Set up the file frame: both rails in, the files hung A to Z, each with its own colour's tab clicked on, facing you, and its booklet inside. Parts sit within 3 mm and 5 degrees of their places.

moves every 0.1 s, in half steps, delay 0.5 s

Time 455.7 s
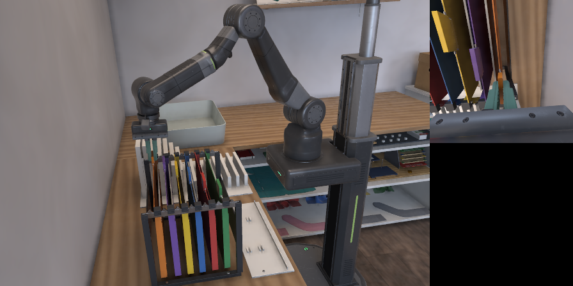C523 R447626514498600500402498483006e526522539

R502500502500500500513
hold
hold
hold
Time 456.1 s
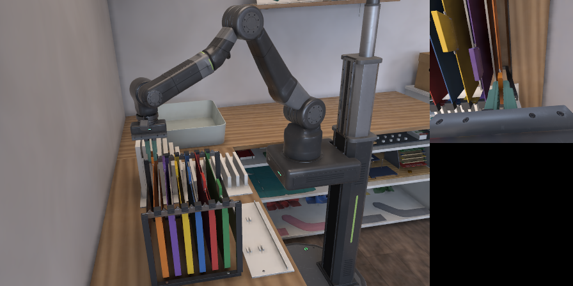C523 R447626514500600500402500483006e525523539

hold
hold
hold
hold
R502478502
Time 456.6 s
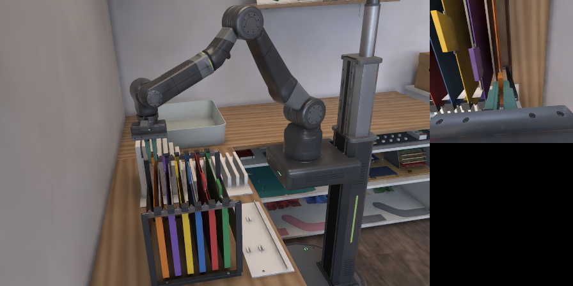C523 R447627514500600500402500483011e525523539

R504454499500500500540
R516432489500500500540
R534426477500500500540
R555432458500500500540
R571446447500500500540
R578454440500500500540
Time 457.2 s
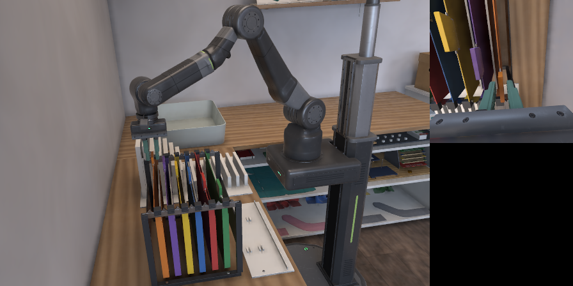C523 R447624514500600500402500483019e525523539

R578454440500500498540
R578452442500500498540
R578452442500500500526
R578452442
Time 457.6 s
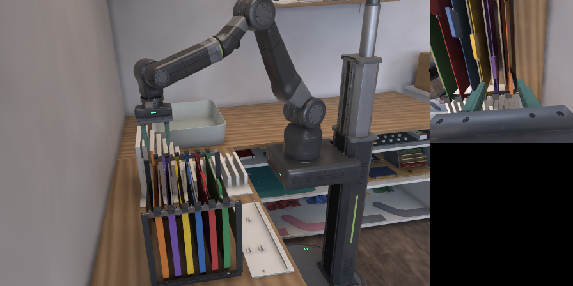C523 R455610508500600500402500483060e534517540

R578454442
R578454442
R578454442
R576452442
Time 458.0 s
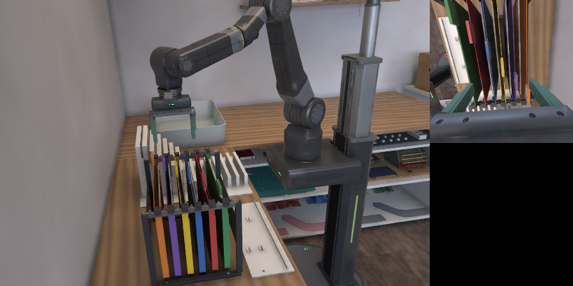C523 R472600495500600500401500483110e546511539

R571456445
R559464458
R541474469
R522486486
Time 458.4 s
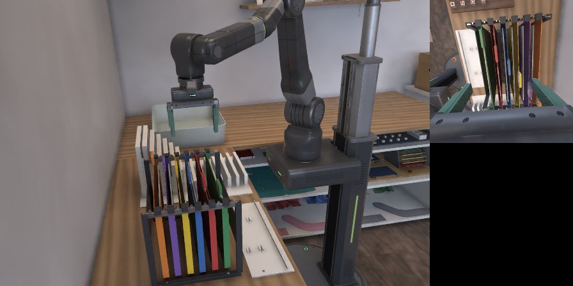C523 R488591482499600500401500483110e556508539

hold
hold
R500498502
R500502502498500500460
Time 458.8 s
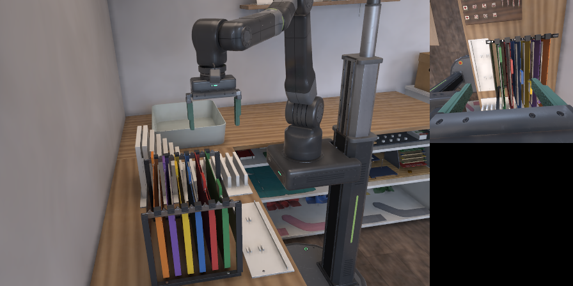C523 R502582471499600501402500483110e563506538

R493518505498500500460
R484538509500500500460
R470564512
R460582514500500500460
